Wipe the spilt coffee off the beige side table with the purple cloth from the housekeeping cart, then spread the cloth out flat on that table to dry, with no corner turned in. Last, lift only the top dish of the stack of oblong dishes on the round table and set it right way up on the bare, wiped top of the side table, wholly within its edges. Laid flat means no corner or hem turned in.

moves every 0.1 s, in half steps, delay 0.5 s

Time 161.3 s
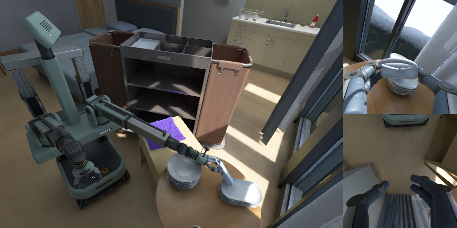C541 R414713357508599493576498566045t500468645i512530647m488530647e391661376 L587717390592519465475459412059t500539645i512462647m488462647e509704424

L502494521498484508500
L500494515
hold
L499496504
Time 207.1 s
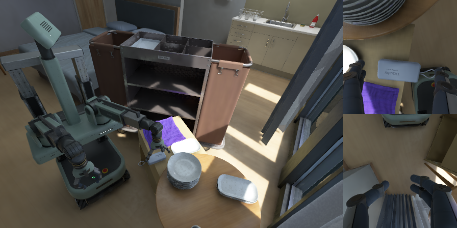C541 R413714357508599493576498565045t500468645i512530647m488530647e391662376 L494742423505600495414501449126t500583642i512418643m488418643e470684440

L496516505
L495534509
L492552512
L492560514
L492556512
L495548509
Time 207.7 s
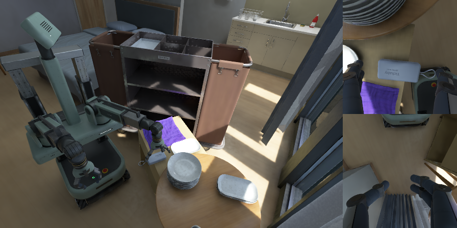C541 R413714357508599493576498566045t500468645i512530647m488530647e391662376 L494742423505600495414501449126t500585641i512417643m488416642e470685440

L496536505
L497528503
L499518502
hold
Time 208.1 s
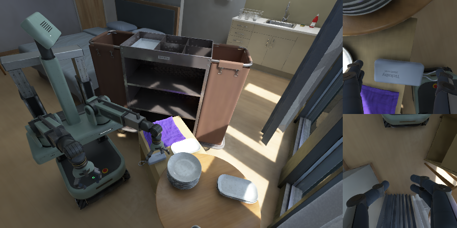C541 R413714357508599493576498566045t500468645i512530647m488530647e391662376 L493751426505600495414501449126t500585641i512417643m488416642e468692442

hold
hold
L496498505t500489504i500514504m500515504
L494498507t500485505
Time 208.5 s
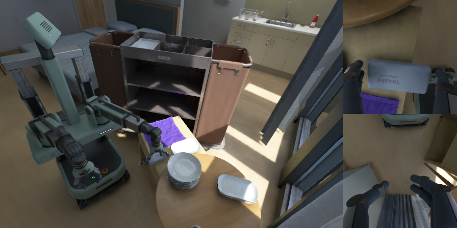C541 R413714357508599493576498566045t500468645i512530647m488530647e391662376 L492757427505600495414501449126t500585641i512417643m488416642e468697443

L496498507t500487504
L497498503t500497502i500503501m500504501
Lt500485506i500512504m500513505
Lt500470509i500522506m500524507
Lt500458508i500531506m500532507
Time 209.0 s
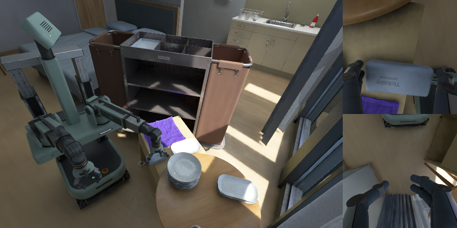C541 R413714357508599493576498566045t500468645i512530647m488530647e391662376 L492758427505600495414501449126t500580643i512423645m488422645e468697443

Lm500533507
hold
Lt500461507i500531506
Lm500534507
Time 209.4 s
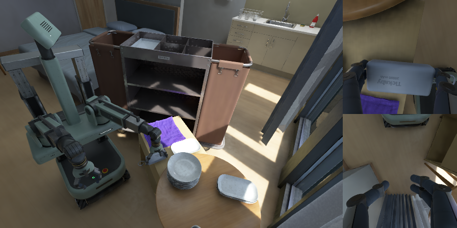C541 R413714357508599493576498566045t500468645i512530647m488530647e391662376 L492758428505600494414501449126t500577644i512427646m488426645e467697444

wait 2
L500490500
L502478501
L507458504
L512440508
L516430509
L516432509
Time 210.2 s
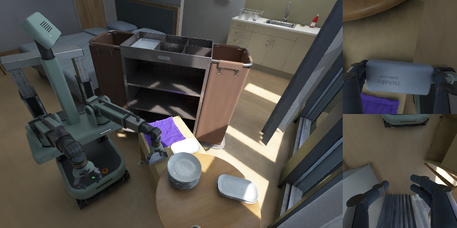C541 R413714357508599493576498566045t500468645i512530647m488530647e391662376 L492758428504600494414501449126t500575645i512427646m488426645e467697444

L513452506
hold
hold
hold
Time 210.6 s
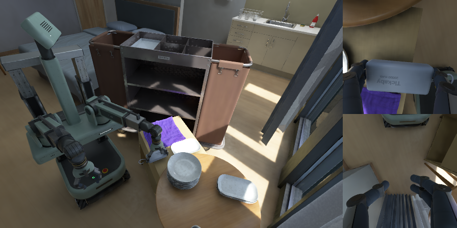C541 R414714357508599493576498566045t500468645i512530647m488530647e391662376 L493750429505600494414501449126t500575645i512427646m488426645e469691444

hold
hold
hold
L498498499
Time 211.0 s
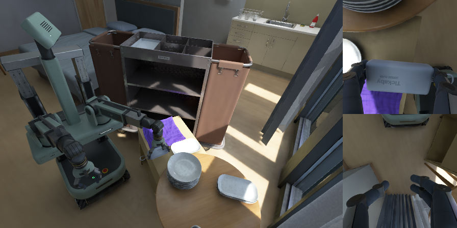C541 R414714357508599493576498566045t500468645i512530647m488530647e391662376 L495744429505600494414501449126t500575645i512427646m488426645e470686445

Lt500462507i500532506
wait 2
L505484526500490500500
L510470553500480500500
L517452588502468501500
L520442605502462501500
L521436618502456501500
L519434624501454498500
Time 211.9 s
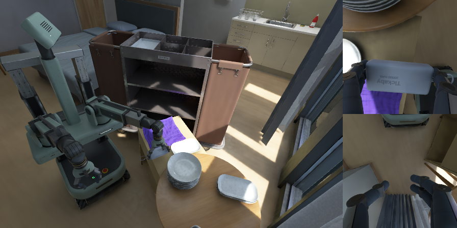C541 R414714357508599493576498566045t500468645i512530647m488530647e391662376 L495744430505600495414501448126t500575645i512427646m488426645e470686445

L516436627502454499500
L513436629502452501500
L510440627502452501500t500463507i500533506m500535506
L505442628502450501500
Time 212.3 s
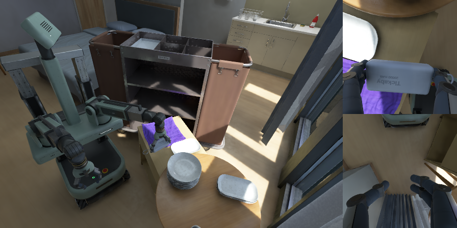C541 R414714357508599493576498566045t500468645i512530647m488530647e391662376 L498737444505600496425501434126t500575645i512427646m488426645e472682454

L498444630502448501500
L494444631502448501500
L488448632500446500500
L484450631502446501500
